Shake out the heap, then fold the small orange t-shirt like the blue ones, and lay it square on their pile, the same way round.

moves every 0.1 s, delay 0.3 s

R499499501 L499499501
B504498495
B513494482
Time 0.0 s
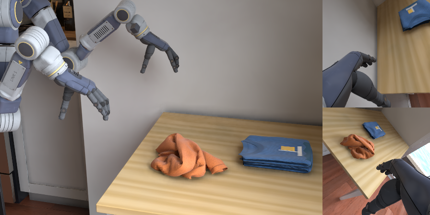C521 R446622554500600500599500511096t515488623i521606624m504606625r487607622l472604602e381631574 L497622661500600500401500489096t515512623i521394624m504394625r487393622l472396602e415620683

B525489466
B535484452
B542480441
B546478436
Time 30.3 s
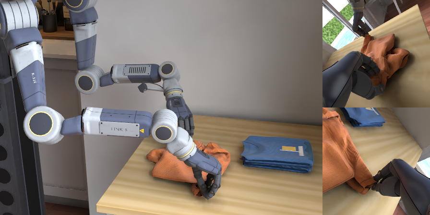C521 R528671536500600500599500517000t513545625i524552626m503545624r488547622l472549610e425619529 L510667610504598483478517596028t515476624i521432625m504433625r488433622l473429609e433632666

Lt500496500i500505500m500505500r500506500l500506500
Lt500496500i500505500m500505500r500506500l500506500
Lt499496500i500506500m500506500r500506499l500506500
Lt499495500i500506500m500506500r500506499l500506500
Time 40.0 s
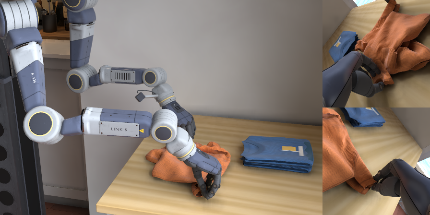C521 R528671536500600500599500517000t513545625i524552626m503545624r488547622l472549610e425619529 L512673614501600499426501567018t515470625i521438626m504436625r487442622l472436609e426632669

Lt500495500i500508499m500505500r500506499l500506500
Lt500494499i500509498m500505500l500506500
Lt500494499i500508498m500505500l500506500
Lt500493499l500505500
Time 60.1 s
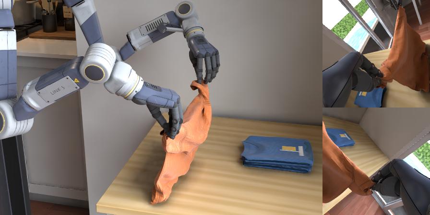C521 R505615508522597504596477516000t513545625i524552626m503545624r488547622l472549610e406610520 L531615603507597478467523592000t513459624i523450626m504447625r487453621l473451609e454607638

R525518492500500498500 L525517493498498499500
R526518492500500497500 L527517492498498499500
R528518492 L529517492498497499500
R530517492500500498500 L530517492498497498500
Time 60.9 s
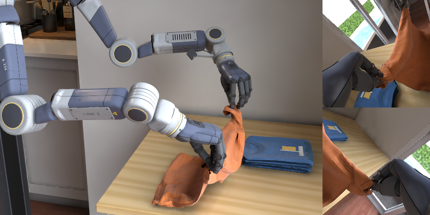C521 R530633500526596505595473517000t513545625i524552626m503545624r488547622l472549610e418604512 L556633595510596474464528589000t513459624i523450626m504447625r487453621l473451609e468599636

R518509495500500497500 L518509496498497498500
R511505497 L511506497499498499500
R504502499 L504501499
hold
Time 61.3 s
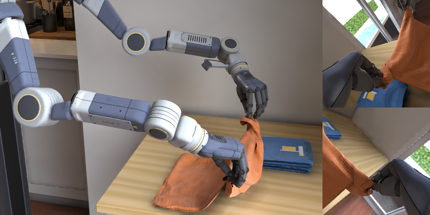C521 R542640496529595506594470516000t513545625i524552626m503545624r488547622l472549610e428599509 L568640592512595472461530587000t513459624i523450626m504447625r487453621l473451609e478590635

hold
hold
hold
hold
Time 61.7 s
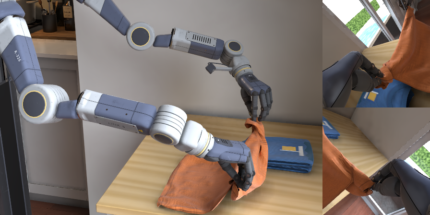C521 R545641496530595506594469516000t513545625i524552626m503545624r488547622l472549610e431597509 L571641591513595472460531586000t513459624i523450626m504447625r487453621l473451609e482586635

L498498500
L497498500
hold
hold
hold
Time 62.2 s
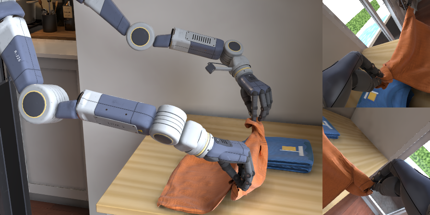C521 R545641496530595505594469516000t513545625i524552626m503545624r488547622l472549610e431597509 L571641591513595472460531586000t513459624i523450626m504447625r487453621l473451609e481586634

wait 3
R496501501 L496501501
R494503501 L493503501
R491505502 L491505501
R490506503 L489506502
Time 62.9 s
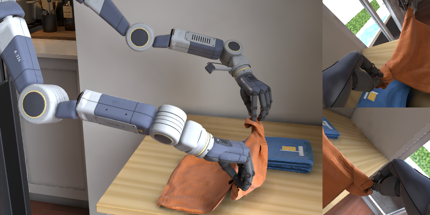C521 R544641496530595505594469516000t513545625i524552626m503545624r488547622l472549610e431597509 L570641591513595472460531586000t513459624i523450626m504447625r487453621l473451609e481586634

R489508503 L488508503
R489508502 L488509503
R488509503500500501500 L488509503501500500500
R487510504499500503500e492504500 L486511503502500501500
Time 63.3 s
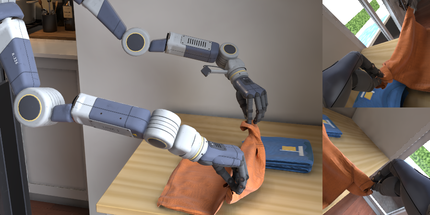C521 R541644496530595506594469516000t513545625i524552626m503545624r488547622l472549610e428599510 L567643591513595472460531586000t513459624i523450626m504447625r487453621l473451609e478590634

R485512505499500503500e492504500 L485512504503500502500
R484513505500500503500 L484513504503500502500
R483514506500500503500 L483514504503500501500
R483515505499500504500 L482515505503500501500
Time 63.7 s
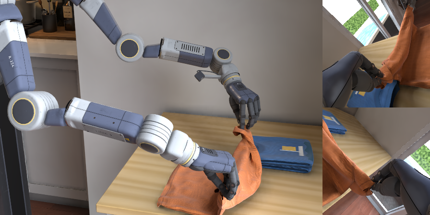C521 R536649497528596505595472516000t513545625i524552626m503545624r488547622l472549610e424602511 L561649593512596474460529587000t513459624i523450626m504447625r487453621l473451609e473595634

R483514505499500504500 L482513504503500501500
R483513505500500503500 L483512504503500502500
R483512505500500503500 L483512504503500502500
R483511506499500503500 L483512505503500501500
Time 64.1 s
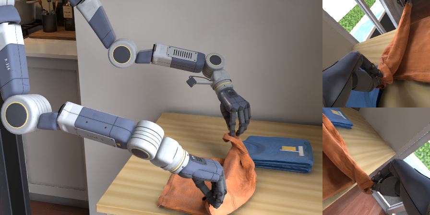C521 R529655499523597504596476516000t513545625i524552626m503545624r488547622l472549610e419604513 L555654594510597478459524588000t513459624i523450626m504447625r487453621l473451609e467600635

R483511506499500503500 L482512505503500501500
R482511506500500503500 L482511505503500501500
R482511506500500503500 L482510505503500501500
R483510506499500504500 L482510505502500502500
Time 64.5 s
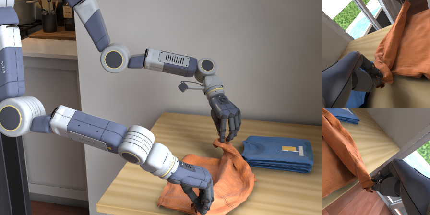C521 R522661501519598503597481516000t513545625i524552626m503545624r488547622l472549610e414607517 L548660596508598483459519589000t513459624i523450626m504447625r487453621l473451609e460604635

R484509505499500504500 L483510505502500502500
R486508505500500503500 L485509505503500501500
R488507505500500503500 L488507504503500501500
R490505503499500503500 L490505502503500501500
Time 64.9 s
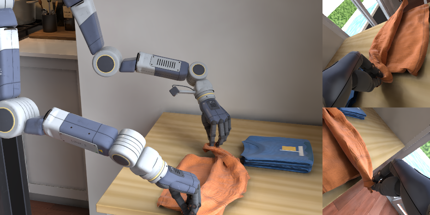C521 R514666504514599502598486516000t513545625i524552626m503545624r488547622l472549610e409609521 L540665598506599487458514590000t513459624i523450626m504447625r487453621l473451609e454607636

R494503502 L494502501
L498500501
hold
hold
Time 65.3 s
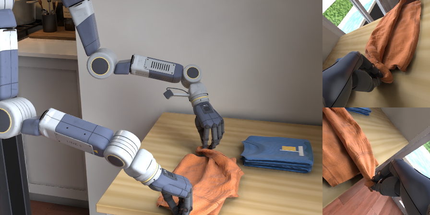C521 R508669506509600501598491516000t513545625i524552626m503545624r488547622l472549610e407611523 L534669600504600492458509590000t513459624i523450626m504447625r487453621l473451609e449609637

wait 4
Rt504521490i496486494m501499498r500504500l499504501 Lt505478490i497511495m500503498r500495501l498495501
Rt502497498i498504499m500515501r498518502l498516501 Lt503501498i499493500m500490500r499483502l497484502
Rt502477501i500520500m500525501r499525500l499524500 Lt502520500i499478500m500484500r500472502l499473501
Rt503475501i499521500m501525501r500521500l501523499 Lt503525501i499478500m500480501r500481500
Rt502474500i498515499m502513500r502510499 Lt501523501i498485499r501492498
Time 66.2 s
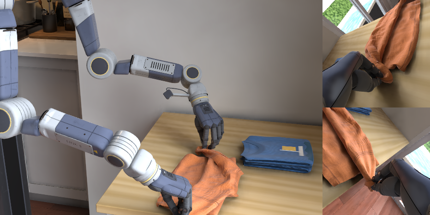C521 R508669506509600501598491516000t513545624i523552626m503546625r488548622l472550610e406611523 L534669600504600492458509590000t513459624i523450626m504446625r487452621l473450609e449609637

Rt500488499i498509499m501508500r501507499l502507499 Lt500510500i499491499r501495498l501494499
Lt500502500l501497499
Ri500502500 Li500497500r500496500
Rt500501500
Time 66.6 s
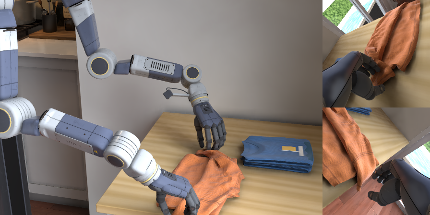C521 R508669506509600501598491516035t515522625i522572626m504572625r487573622l471576610e406611523 L534669600504600492458509590038t515481624i522428626m504426626r487428622l471424610e449609637

Rt500501500m500501500
hold
R499498500 L499499500
L499498500
R499497500 L499496500
R499496500 L499495501
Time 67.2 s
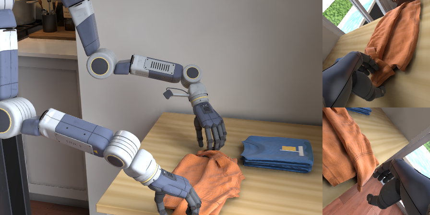C521 R508669506509600501598491516044t515517624i521576625m504576626r488577622l473579609e406611523 L534669600504600492458509590044t515483624i521423625m504424626r487423621l472421609e449609637

R499495500t500498500i500502500m500502500r500502500l500502500 L499495501t500502500i500498501m500498500r500498500l500498500
R498491501 L498492501
R498486502 L497486501i500499500
R497480503 L497480501
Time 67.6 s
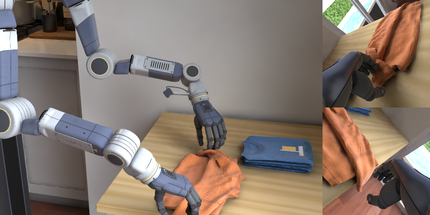C521 R508668505509600501598491516044t515517624i521576625m504577626r488577622l473579609e406611523 L534668600504600492458509590044t515483624i521423625m504424626r487423621l472421609e449609637

R496476503 L496477501
R497477503 L496478501
R497481503 L497481501
R498488502 L498488501
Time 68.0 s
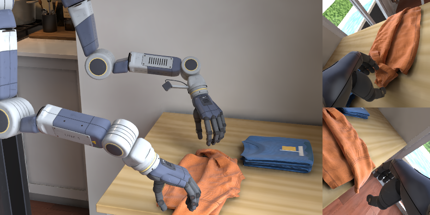C521 R508663506509600501598491516047t515516624i521578625m504578626r488579622l473581609e405611524 L534662601504600492458509590047t515484624i521422625m504422626r487421621l473419609e447610637

R499495501
hold
hold
hold
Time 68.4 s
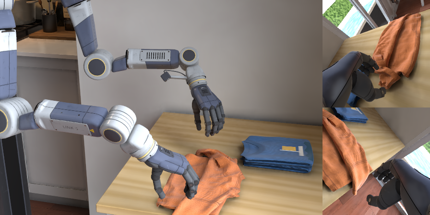C521 R507655507509600501598491516048t515516624i521578625m504578626r488579622l473581609e405611525 L532654601504600492458509590047t515485624i521422625m504422626r487421621l473419609e446610638

hold
hold
L500499500
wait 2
R497500505500502501500 L496500499501495501500
R495500510500504502500 L492500496501489501500
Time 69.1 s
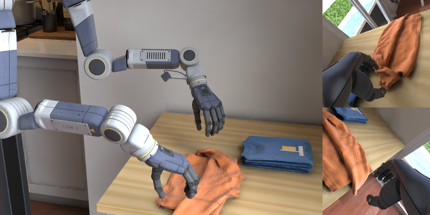C521 R507654507509600501598491516048t515516624i521578625m504578626r488579622l473581609e405611525 L533654601504600492458509590047t515485624i521422625m504422626r487421621l473419609e447610638

R493500514500504502500 L489500494501487501500
R492499516500505501500 L487500493501487501500
R492500518500505501500 L486500492502487501500
R492501520500505502500 L485501492502487501500
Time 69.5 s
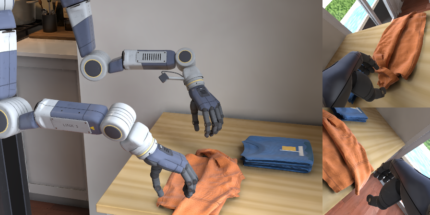C521 R506655510507600501599493513048t515516624i521578625m504578626r488579622l473581609e404612526 L531654600503600493448507585047t515485624i521422625m504422626r487421621l473419609e443611638

R491501520500505502500 L485501491501487501500
R491501520499504502500 L485501491501487501500
R491500519500505502500 L486500492501487501500
R492500517500505502500 L487500493501487502500
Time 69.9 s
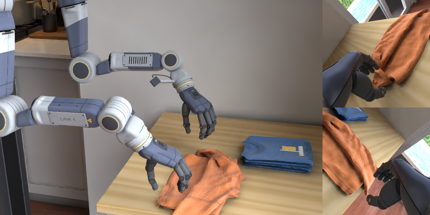C521 R502655518504600501600495505048t515516624i521578625m504578626r488579622l473581609e400613532 L525655596502600496432504573047t515485624i521422625m504422626r487421621l473419609e435613638

R493501514500505502500 L489500494501487502500
R495500511500504502500 L492500495501487501500
R497500506500502501500 L495500497501492501500
hold
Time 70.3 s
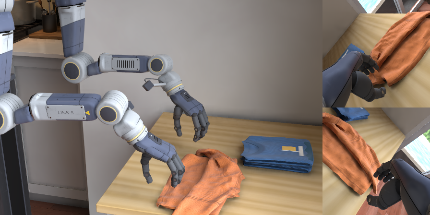C521 R499655525502600500600498498048t515516624i521578625m504578626r488579622l473581609e396614537 L519655593501600498420502560047t515485624i521422625m504422626r487421621l473419609e428614640

hold
hold
R499505501500501500500 L499505500500501500500
R499511502500502500500 L498512499500502500500
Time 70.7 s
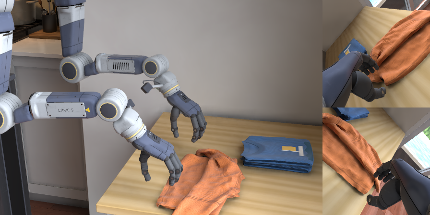C521 R498656528500600500600500494048t515516624i521578625m504578626r488579622l473581609e395614538 L517655591500600500413500550047t515485624i521422625m504422626r487421621l473419609e427614641

R500516502500502500500 L498517498500502500500
R500519501 L499520498500502500500
R500521501500502500500 L499521497500503500500
R500522502 L499521497
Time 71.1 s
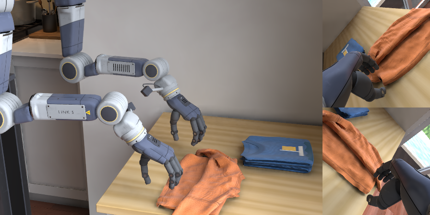C521 R498659528500600500600500492048t515516624i521578625m504578626r488579622l473581609e395614538 L517659591500600500414500552047t515485624i521422625m504422626r487421621l473419609e427614641

R499520502500502500500 L498520497500502499500
R499518501 L498518497500503499500
R499513501500502500500 L498513499
R500508500 L499508500500502500500
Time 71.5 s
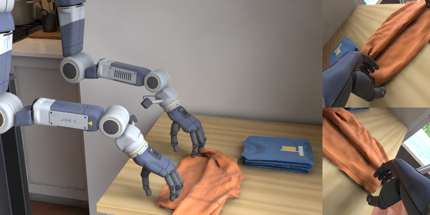C521 R498668528500600501600500490048t515516624i521578625m504578626r488579622l473581609e395614539 L517667590499600500416499554047t515485624i521422625m504422626r487421621l473419609e427614641

L499504500
hold
R499502501500500500500i500501500 Lm500499500
Rt500504500i500496500m500496500r500496500l500496500 Lt500495500i500504500m500504500r500504500l500504500
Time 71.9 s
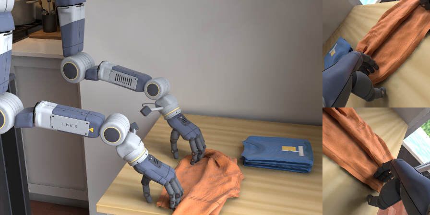C521 R498673529500600501599500488047t515516624i521577625m504577625r488579622l473581609e395614538 L517673589500600500418500557047t515485624i521422625m504423625r487421621l473419609e428614640

Rt500505500i500495500m500496500r500495500 Li500505500m500505500r500505500l500505500
R498502500m500495500r500495500l500495500 Lt500495500r500505500l500505500
Rt500504500i500495500m500496500r500495500l500495500 Lt500496500i500505500m500505500r500505500l500505500
Rt500503500i500495500m500496500r500495500l500495500 Lt500496500i500505500m500504500r500505500l500505500
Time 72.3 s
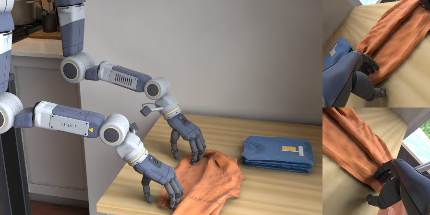C521 R498674529501600500599499487043t515517624i521576625m504576625r488577622l473579609e395614538 L517673589501600500418501557043t515482624i521424625m504424625r487423621l473422609e428614640

Rt500503500m500496500r500495500l500495500 Lt500496500m500504500r500505500l500505500
Rt500503500i500495500m500496500r500495500l500495500 Lt500496500i500505500m500504500r500505500l500505500
R498502501t500504500i500495500m500496500r500495500l500495500 Lt500496500i500505500m500504500r500505500l500505500
Ri500495500m500496500r500495500l500495500 Lt499495500i500505500m500504500r500505500l500505500
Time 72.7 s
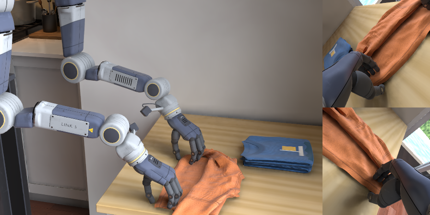C521 R498674528501600500599499488034t515522624i521571625m504571625r488570622l472573609e395614538 L517673589501600499418501557032t515477625i521429625m504430625r487430621l473428609e428614640

Rt500504500i500495500m500496500r500495500l500495500 Lt499495500i500505500m500504500r500505500l500505500
Rt500504500i500495500m500496500r500495500l500495500 Lt500495500i500505500m500504500r500505500l500505500
Rt500504500i500495500m500496501r500495500l500495500 Lt500495500i500505500m500504500r500505500l500505500
Rt500504500i500495500m500496501r500495500l500495500 Lt500495500i500505500m500504500r500505500l500505500
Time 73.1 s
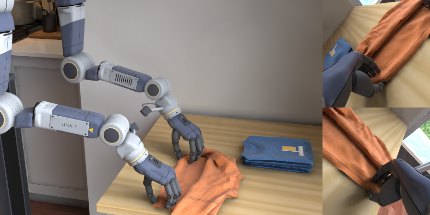C521 R499673529501600500599499487025t515526624i521566625m504566625r488564622l472566609e395614538 L517673589501600499418501557023t515472625i521434625m504435625r487436622l473434609e428614640

Rt499504500i500494500m500496500r500495500l500494500 Lt500495500i500505500m500504500r500505500l500505500
Rt499504500i500494500m500495500r500495500l500494500 Lt500495500i500506500m500504500r500505500l500505500
Rt500505500i500494500m500495500r500494500l500494500 Lt500495500i500506500m500505501r500505500l500505500
Rt500505500i500493500m500495500r500494500l501494500 Lt500495500i500506500r500505500l500505500
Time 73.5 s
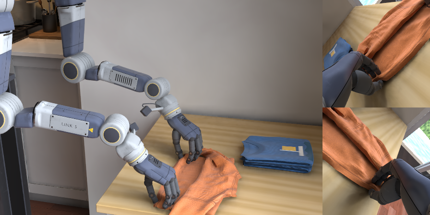C521 R499673529501600500599499488015t516530624i521560626m504561625r488558622l472560609e395614538 L517673589501600499418501557012t515466625i521439626m504439625r487442622l473441609e428614640

Rt500506500i500493499m500495500r500494500l501494500 Lt500494500i500507500m500505500r500505500l500505500
Rt500506500i500491498m500494500r500495500 Lt500492499i500508499m500506499r500506500l500505500
Rt500507500m500494500 Lt500491499i500508498m500507499
Rt500508500m500494500 Lt500496498i500503498m501507499
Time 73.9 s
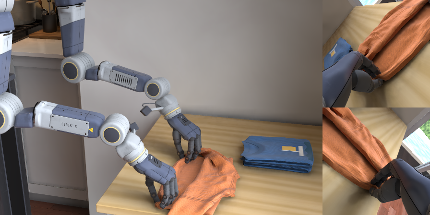C521 R499673529501600500599499488006t515534625i521555627m504556626r487551622l472552610e395614538 L517673588501600499418501557003t515462625i521445626m504444626r487448622l472447609e428614640

Rt500509498m500497499 L498503501t500488496i499508497m501503498
Rt502521492i499488495m501494497 Lt501476491i498514495m501505497
Rt503532486i498482492m501491495 Lt503464485i498518492m501508495
Rt504536483i497480491m501490495 Lt504462483i498519491
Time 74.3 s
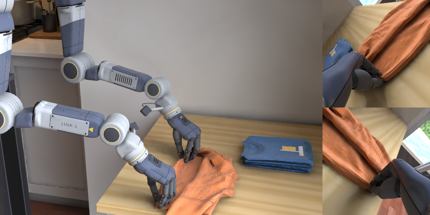C521 R499673529501600500599499488000t515537626i521551626m504551627r487547622l473549609e395614538 L517673589501600500418501558001t515464626i521448626m504448626r487453622l472451609e428614640

hold
hold
hold
R498498501500500499500 L498498501499499499500
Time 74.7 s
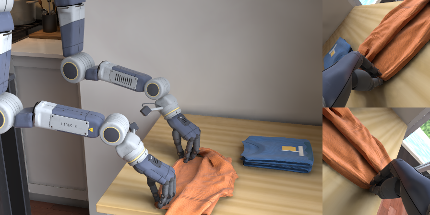C521 R498673529501600500599499488000t515538626i522550626m504550626r487547622l473549609e395614538 L517673589500600500418500558000t516462626i521447626m505448625r487453622l472451609e428614640

R498492500500499498500 L497492501
R498486500499499498500 L497485501499499498500
R498482501499499497500 L497481501498499497500
R498479500500499497500 L497479502498499497500
R498477500500499497500 L497477502498499498500
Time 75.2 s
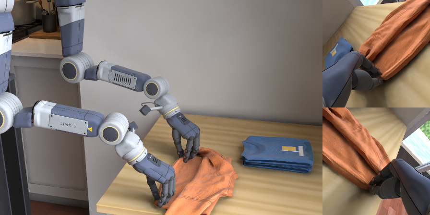C521 R498672528502600500599498488000t516538626i523550626m504548625r487547622l473549609e394614539 L517672589501600499418502557000t516461626i522447627m505448625r487453622l472451609e427614641

R499476499500499497500 L498476501498499498500
R500475499500499497500 L499476501498499498500
R500473500499499496500 L499474501498499496500
R499472500500498494500 L499471501497499495500
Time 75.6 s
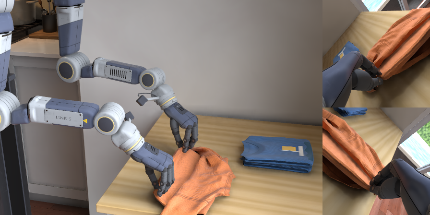C521 R498663529506600499599494490000t516538626i523550626m504548625r487547622l473549609e392614542 L516663589505600496417507555000t516461626i522447627m505448626r487453622l472451609e424614643

R499468500500498494500 L498467501497499495500
R499465499499498494500 L499465502497499495500
R500463500500498493500 L500463501497499494500
R500461499500498494500 L501461501497498495500
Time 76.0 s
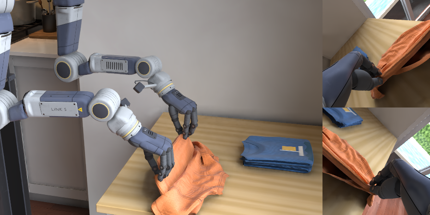C521 R498651528513599499599487492000t516538626i523550626m504548625r487547622l473549609e390614544 L516651589511599492417513554000t516461626i522447627m505448626r487453622l472451609e421614644

R501460499500498494500 L501460500496499495500
R501459499500498493500 L501459500496499494500
R501459499499498493500 L501459501497499494500
R501460499499498494500 L500460501497499495500
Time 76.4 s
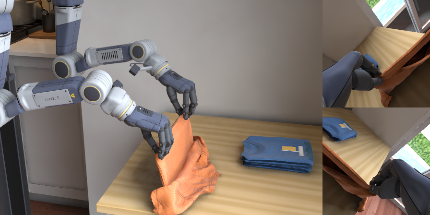C521 R499635528522597499597478495000t516538626i523550626m504548625r487547622l473549609e390613544 L516635590519597488417522551000t516461626i522447627m505448626r487453622l472451609e420614645

R502461500500498494500 L501461501497499495500
R502462500500499494500 L502462500497499495500
R502463499500499493500e511500484 L502463500496499494500
R502463498500500492500 L502463500496500493500
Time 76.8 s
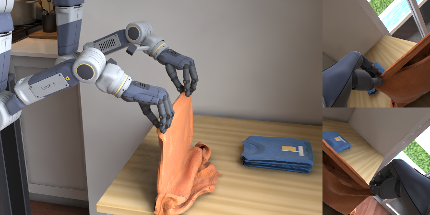C521 R500617527532595499595468498000t516538626i523550626m504548625r487547622l473549609e393614541 L517616590528595483419532548000t516461626i522447627m505448626r487453622l472451609e422614643

R502463498500500493500 L502463500496500494500
R503462499500500493500 L504462500496500494500
R505462499500500492500 L505462499496500493500
R505462499500500492500 L505462499496500493500
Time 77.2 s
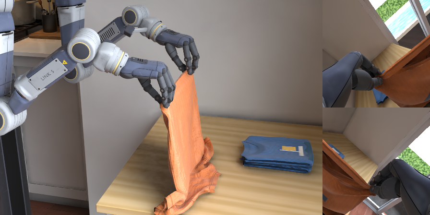C521 R502600527542591500591458499000t516538626i523550626m504548625r487547622l473549609e398614535 L519600589536591479421542545000t516461626i522447627m505448626r487453622l472451609e428614641

R505463499500500492500 L505463499496500493500
R504465498500500492500 L505465500496500494500
R503468499500500492500 L504469500496500494500
R503472499500500492500 L503472500497500493500
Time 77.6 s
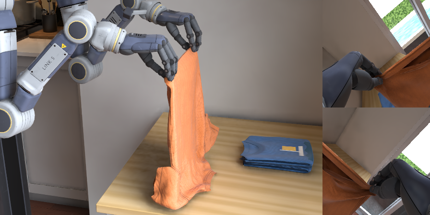C521 R505583526552585500585448499000t516538626i523550626m504548625r487547622l473549609e406612526 L522583588545585473426552542000t516461626i522447627m505447626r487453622l472451609e436613636

R503476499500500493500 L502476500496500493500e507496492
R502481500500500493500 L502481500496500494500
R500489500500500495500 L500489500498500496500
L499496501
